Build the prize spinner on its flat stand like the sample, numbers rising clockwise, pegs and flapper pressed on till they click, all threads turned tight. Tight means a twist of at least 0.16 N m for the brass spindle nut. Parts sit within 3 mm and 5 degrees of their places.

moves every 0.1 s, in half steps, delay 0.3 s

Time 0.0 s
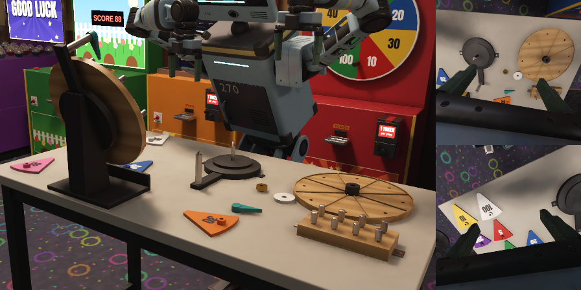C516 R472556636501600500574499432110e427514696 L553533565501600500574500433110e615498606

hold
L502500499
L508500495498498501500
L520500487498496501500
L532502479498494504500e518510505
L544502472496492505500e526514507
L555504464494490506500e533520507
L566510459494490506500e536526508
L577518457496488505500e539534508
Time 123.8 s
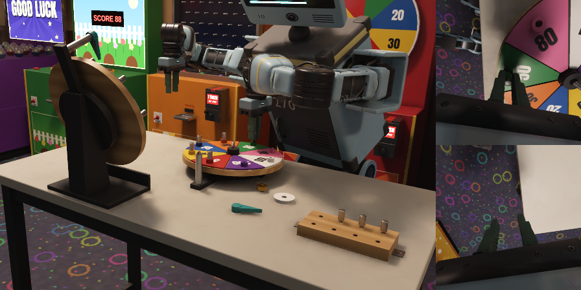C516 R459576681501600499450500413034e482550748 L531598601500600500434500425013e558543528

hold
L499500498e499492503
L499492498
L500492500
hold
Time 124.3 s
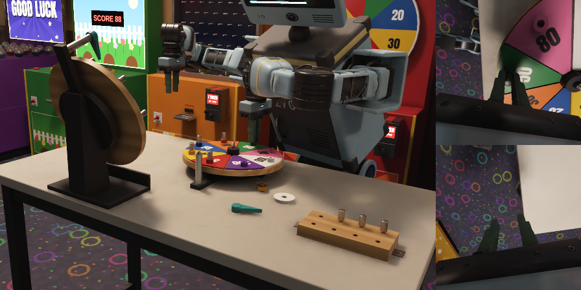C516 R459576681501600499450500413034e482550748 L531600601500600500434500425013e558545528

hold
hold
L500498500498500501513
hold
L500498500
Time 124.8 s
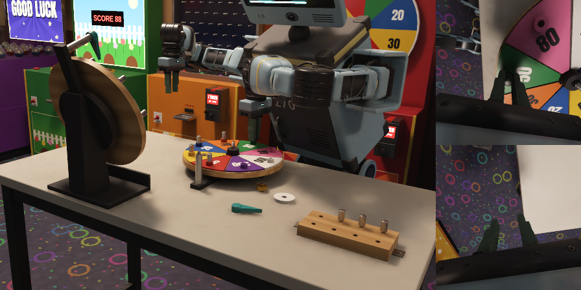C516 R459577681501600499450500413034e482549748 L531599601500600500434500425013e558543528

hold
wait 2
L500488500
L500466500
L506458477500498500504
L519466437500492500500
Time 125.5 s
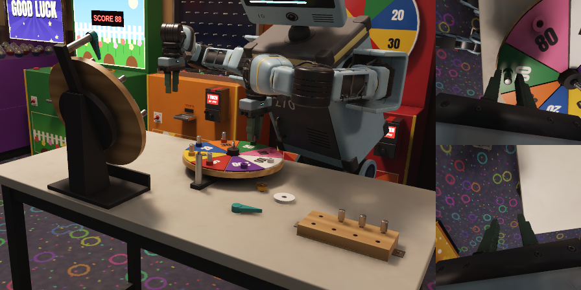C516 R459577681501600499450500413034e482549748 L531598600500600499434499425026e558543528

L529482402500488500500
L536498383500486500500
L539506374500484500500e628508428
L539508374500486500500
L538508375499486498500
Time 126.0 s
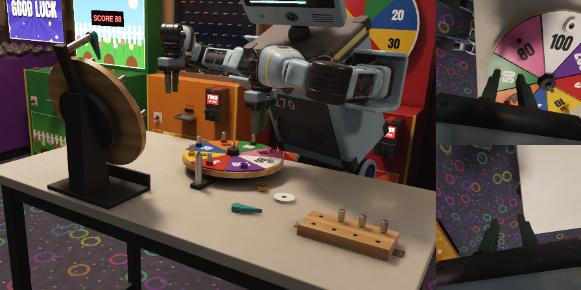C516 R459577681501600499450500413034e483549748 L534590588500600499438499422030e569539519

L538508375499484498500
L538508372497484499500
L539508374497486499500e614504492
L539508374500486500500
L538506375498484501500
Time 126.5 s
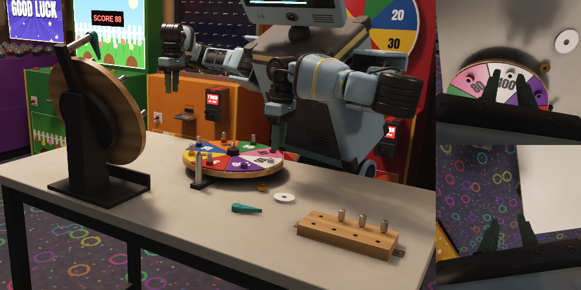C516 R459577681501600499450500413034e482549748 L545592554500600500450500414030e604543505

L539508374497484499500
L539508374499486498500
L538508375499486498500
L538508375498484501500e534498509
L536508376498484501500e523496506
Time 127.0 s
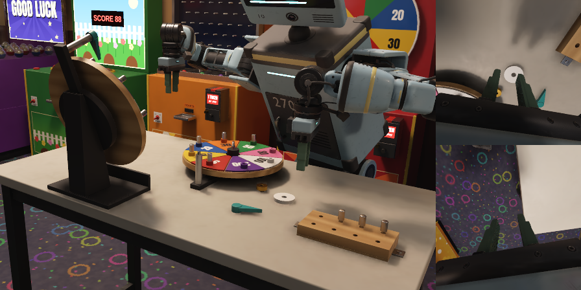C516 R459576681501600499450500413034e482549748 L556594520500600500463500407030e631545505

L535508382498486501500
L526520409497488499500
L515536442497492499500
L506544472
L501540490498498501500
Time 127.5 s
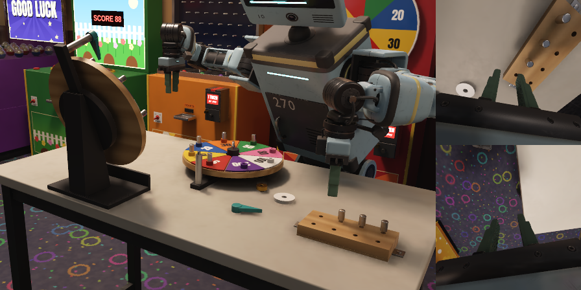C516 R459576681501600499450500413034e482550748 L566596486500600500476500403030e640546507

L499528498500498500470
L498512501
hold
L497500499
L497500499498500501500
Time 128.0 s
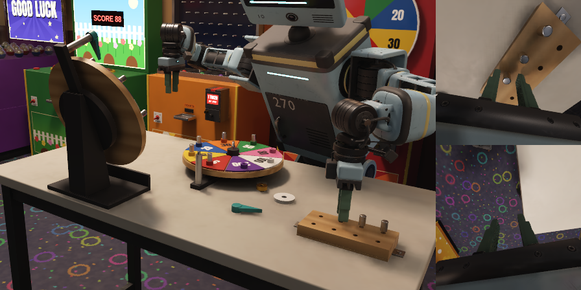C516 R459577681501600499450500413034e482550748 L569606477500600499480499402024e640549507

hold
hold
L497478499
L497454502
L492446524498504501500
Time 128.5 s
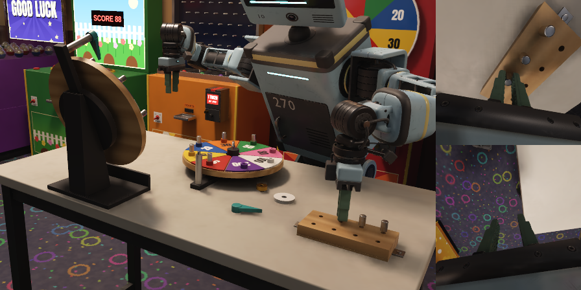C516 R459576681501600499450500413034e482550748 L569606478500600499480499402013e640549507

L486450555500508500500
L477466589500510500500e500486500
L474484613502510499500e492488498
L471490624502512499500e488494496
L470492625502512499500e471496493
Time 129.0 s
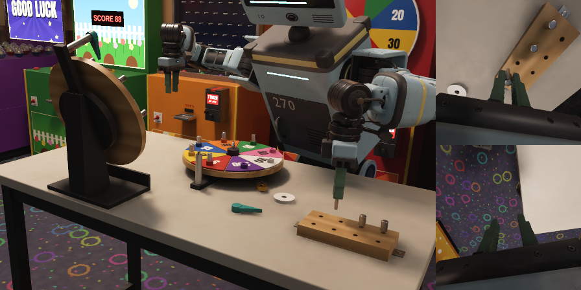C516 R459576681501600499450500413034e482550748 L567596484499600498477498403013e641547507

L470492625502512499500e460496490
L470492625502512499500e447494489
L468492626503512501500e437492488
L469492628503514501500e420494490
L471492627502514499500e403492494
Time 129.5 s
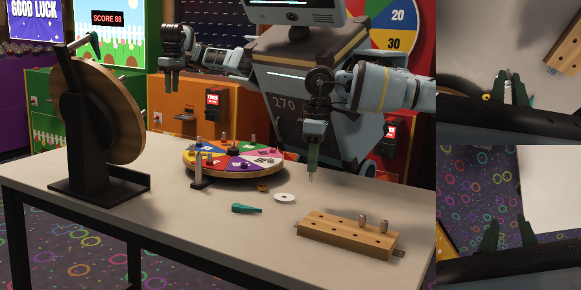C516 R459576681501600499450500413034e482549748 L558593519500600498466498406013e635545506

L469492628502512499500e390486500
L468490626503512501500e381482511
L470492625503512501500e376480522
L473494616502512499500e377486531
L476492599500510500500e393484534
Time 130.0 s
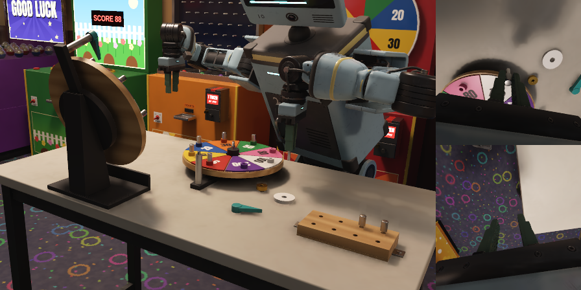C516 R459576681501600499450500413034e482549748 L550590554500600498455499411013e612542504

L482494571503506501500
L489496545503504501500
L494498520
L499500506
hold
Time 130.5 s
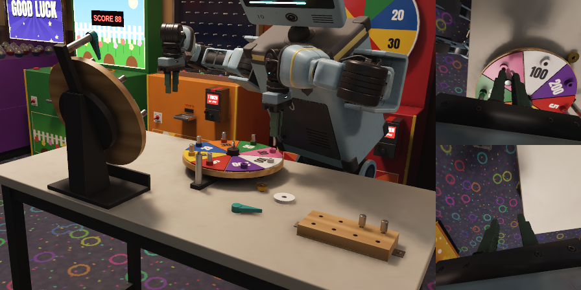C516 R459577681501600499450500413034e482550748 L545589578500600499447499415013e582537512

hold
L500512500
L502522499501500502500
L502524499
L500520500
L500520500
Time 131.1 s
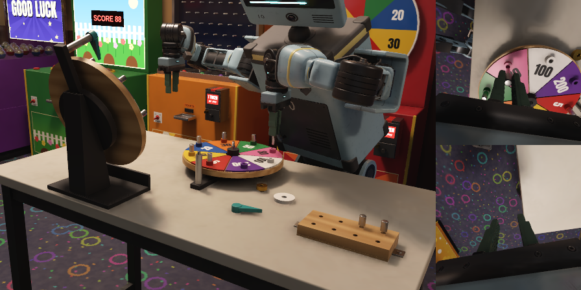C516 R459576681501600499450500413034e482550748 L544589581500600499447500416013e580538513

L501522502
L500520500
L500520500
L500520500
L500522500
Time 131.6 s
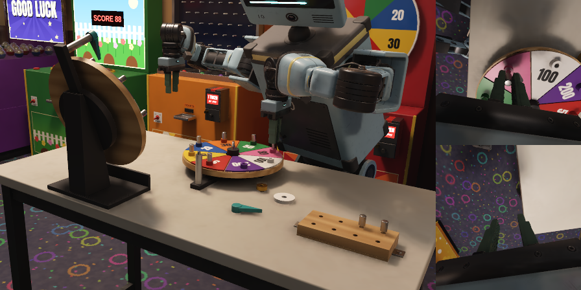C516 R459577681501600499450500413034e482550748 L544595581500600500446500416013e580542512

L500524500
L500522500
L500516500
L500512500
L500504500
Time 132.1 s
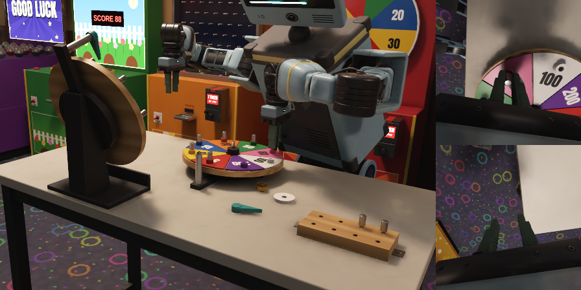C516 R459577681501600499450500413034e482550748 L544599581499600500447499416013e580545512

L500494500
L500492500
hold
hold
L500498500500500500513
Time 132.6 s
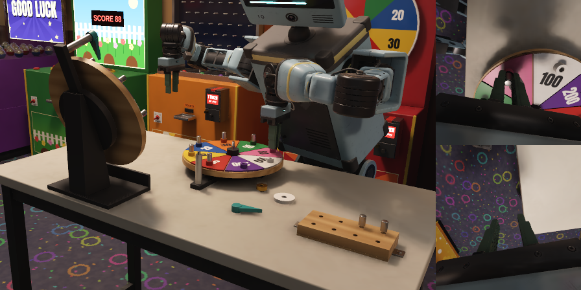C516 R459577681501600499450500413034e482550748 L544599581500600500447500416013e580544512

hold
hold
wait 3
L500488500
L500468500
L506460484
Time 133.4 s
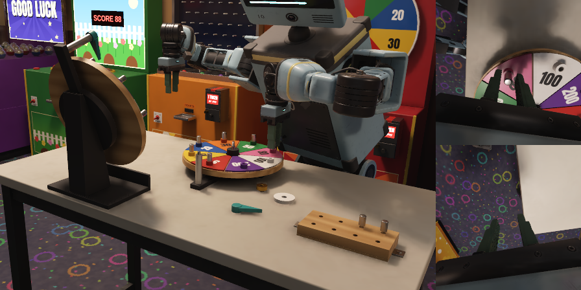C516 R459576681501600499450500413034e482550748 L544598581499600500447500415026e580544512

L516464451500496500500
L526478419500494500504e593490468
L532496395499494498500e617500467
L535506386499492498500
L534508384500492500500
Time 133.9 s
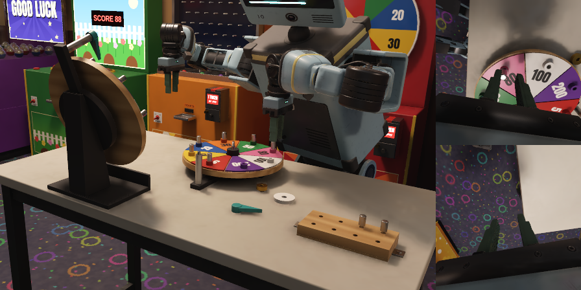C516 R459577681501600499450500413034e482550748 L546591576499600500448500415026e586540510

L536508383500492500500
L536508383497492499500
L536508383497492499500
L535508386499492498500
L536508383499492498500
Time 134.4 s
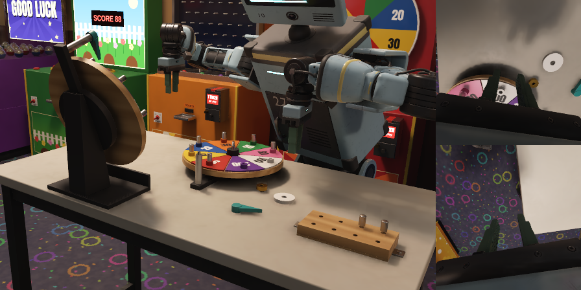C516 R459577681501600499450500413034e483549748 L555591546500600501454500411030e620543504

L536508383497492499500
L535508386498492501500
L534508384498492501500
L534506384498492501500
L534508384497492499500e515496505
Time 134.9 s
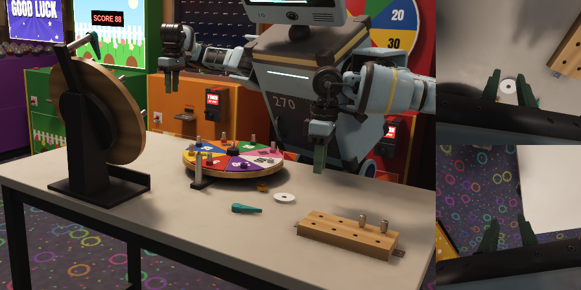C516 R459577681501600499450500413034e483549748 L565594514500600500460500408030e641546508

L533510390497494499500
L530512399499494498500
L521522422500494500500
L508536457498496501500
L501542483
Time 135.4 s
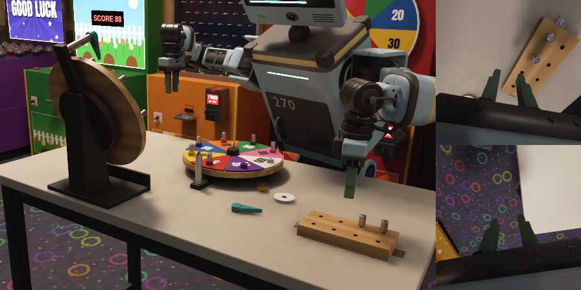C516 R459577681501600499450500413034e482549748 L575596483500600500467500406030e647546510

L499538496
L499526498500500500470
hold
L498502501
hold
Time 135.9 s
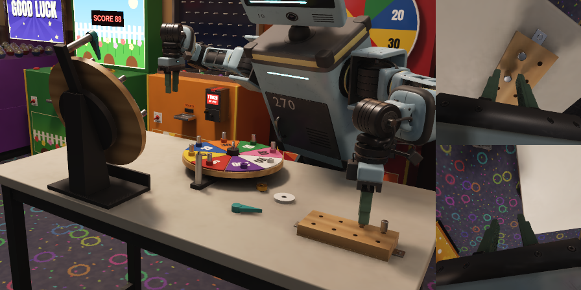C516 R459577681501600499450500413034e482549748 L578605472500600499470500405030e646549509

hold
hold
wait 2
L498476501
L496454505
L489448527
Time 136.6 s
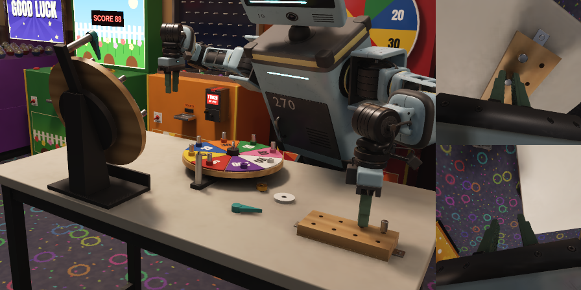C516 R459577681501600499450500413034e482549748 L578606472500600500470500405012e645549509

L474454555498502501500
L462466585500504500500e496486498
L451482608502504499500
L446490619502504499500
L447492620502504499500
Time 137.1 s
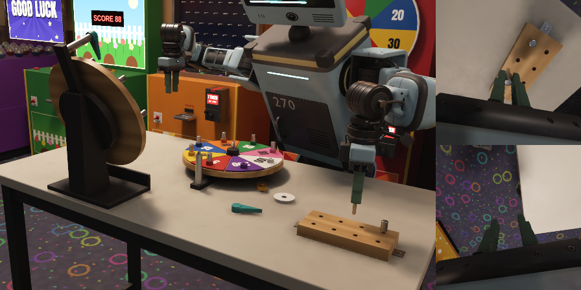C516 R459577681501600499450500413034e482549748 L574595480500600499469499405012e646547509

L447492620502504499500
L447492620502504499500e440492485
L446492622503504501500e431486486
L446490622503504501500
L446490622500504500500
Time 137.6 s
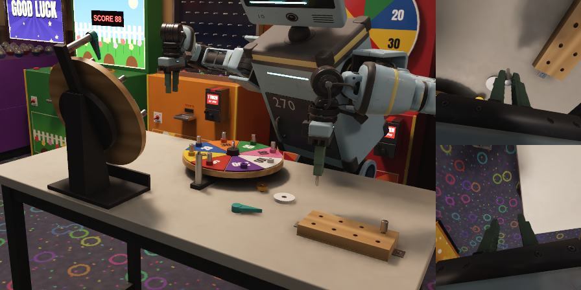C516 R459576681501600499450500413034e482550748 L560592512501600499465499406012e638546506

L446492619502504499500
L450492609503504501500e396484506
L457494595501504502500
L471496569
L482498545502502499500
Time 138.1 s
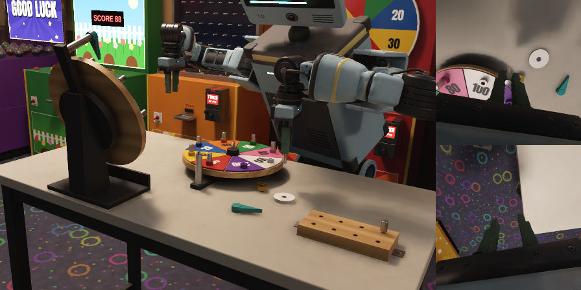C516 R459577681501600499450500413034e482549748 L546590545501600499462500408012e613543504

L490498521
hold
hold
hold
L499510498501500502500
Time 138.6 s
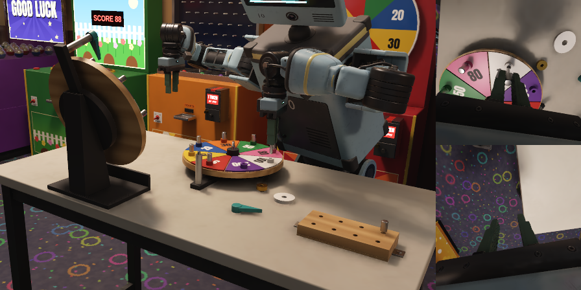C516 R459577681501600499450500413034e483549748 L540589558501600499460500408012e596540507

L498520497502500503500
L501524497
L502520499
L501520502
L501520502
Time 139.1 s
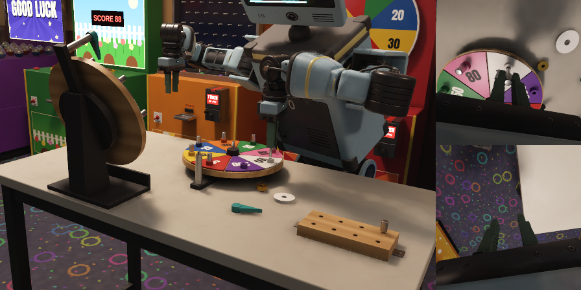C516 R459577681501600499450500413034e483549748 L539592558500600500460500408012e597542506

L500520500
L500520500
L500520500
L500522500
L500526500
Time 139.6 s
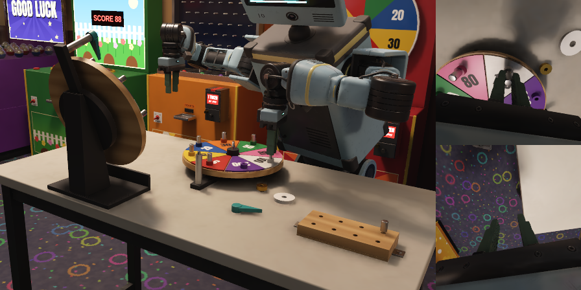C516 R459576681501600499450500413034e483549748 L540596558499600500460500408012e597545506

L500524500
L500516500
hold
L500504500
L500494500
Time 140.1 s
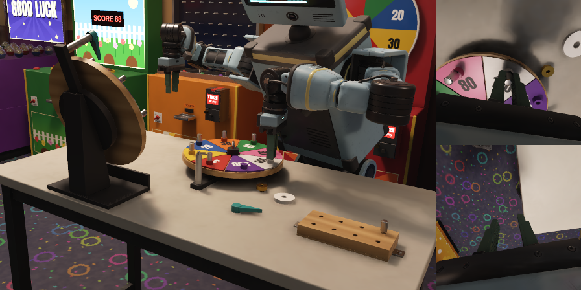C516 R459576681501600499450500413034e483549748 L540599558499600500460500408012e597547506

L501494502
L500496500
hold
hold
L500498500500500500514
hold
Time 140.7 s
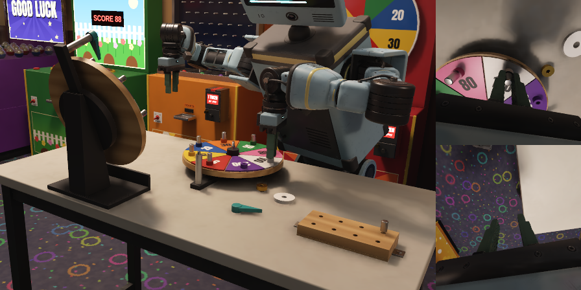C516 R459576681501600499450500413034e483549748 L540599558499600501460500408012e597547506

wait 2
L500500500
hold
L500496500
L500478500
L502462496500500500504
L517462467500498500500e536476493
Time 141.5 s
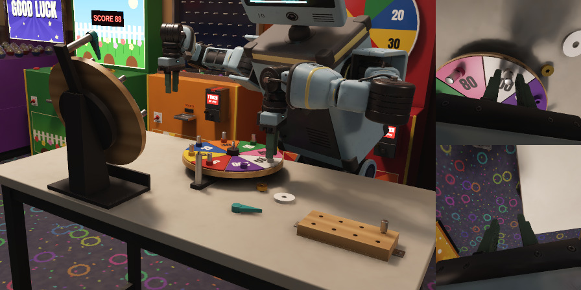C516 R459576681501600499450500413034e483549748 L540598558499600501460500408026e597546506

L534472435500494500500e573482488
L546488410500492500500
L554500396500492500500
L558510391499492498500
L556510389499492498500
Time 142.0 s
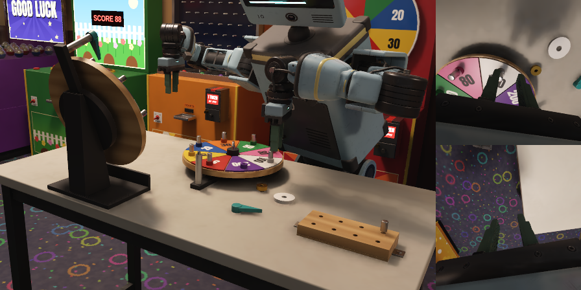C516 R459577681501600499450500413034e482550748 L543591551499600500462500407030e605542505

L556508389499490498500
L558508391497490499500e580502517
L558510391497492499500e567498518
L556508392498492501500
L556508392500492500500
